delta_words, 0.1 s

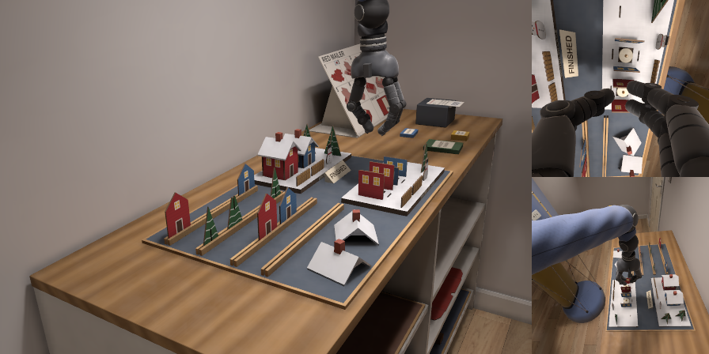R 254 338 1178, 7 100 -4, 84 -8 -53, 16, tips 0 -20 176, 15 19 178, -15 19 178. Base. Camera 513, -1 37 93, 100 4 0

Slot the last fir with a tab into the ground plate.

R left 48 up 4 near 28 tipleft 1t500500500i500500500m500500500 B500500500
